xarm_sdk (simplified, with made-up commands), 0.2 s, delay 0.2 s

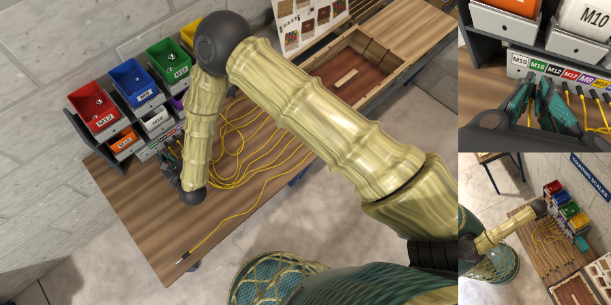R 759 -61 67, 89 -10 -44, -12 -99 -1, 12. Camera 306 33 984, 29 -28 -92, -72 -70 -2
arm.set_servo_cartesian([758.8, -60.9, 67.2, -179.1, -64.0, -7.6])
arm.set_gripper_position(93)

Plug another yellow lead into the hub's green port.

arm.set_servo_cartesian([778.9, -62.4, 59.8, -179.1, -64.0, -8.1])
arm.set_gripper_position(0)
